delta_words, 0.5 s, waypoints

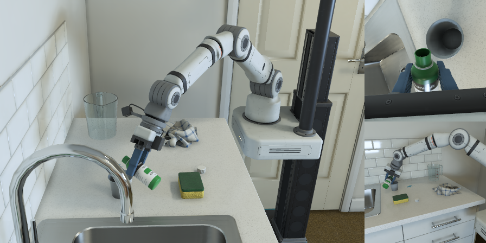R -111 583 943, -35 84 -41, 21 50 84, 40. Camera 681, 1 42 91, 100 -4 0

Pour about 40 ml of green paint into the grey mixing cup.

R left 2 down 8 away 4 tipnear 10 tipright 19 close 6
